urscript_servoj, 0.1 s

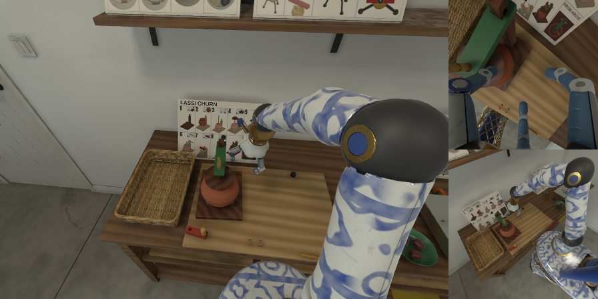R joints 10 20 27 110 -11 34 105, 537 119 259, 29 12 -95, 12 -99 -9, 86, tips 0 -56 147, 43 25 147, -41 24 147. Torso joints 579. Base. Camera 20 158 826, 70 7 -71, 9 -100 0
servoj([0.1762, 0.3404, 0.4672, 1.9255, -0.1858, 0.6014, 1.8401])
rq_move(101)
set_thumb([0.000, -0.056, 0.147])
set_index([0.043, 0.025, 0.147])
set_middle([-0.041, 0.024, 0.147])
set_torso([0.579])
set_base([0.000, 0.000, 0.0000])

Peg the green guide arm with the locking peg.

servoj([0.2558, 0.2132, 0.4562, 2.1988, -0.2043, 0.2955, 1.7523])
rq_move(133)
set_thumb([0.000, -0.048, 0.147])
set_index([0.033, 0.019, 0.139])
set_middle([-0.031, 0.018, 0.137])
set_base([0.000, 0.000, -0.0001])
